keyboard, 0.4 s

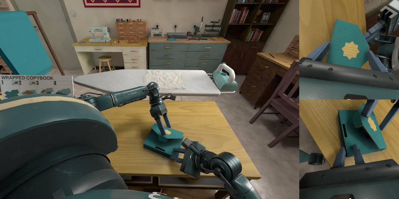R 108 499 259, -49 70 52, 42 -34 84, 23. L 81 480 377, 34 69 -64, -35 -54 -77, 105. Base. Head 44 38. Camera 538, 0 62 78, 100 0 0

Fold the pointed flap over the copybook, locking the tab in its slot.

R> x3 L> a8 f2 s17 i12 l6 x1
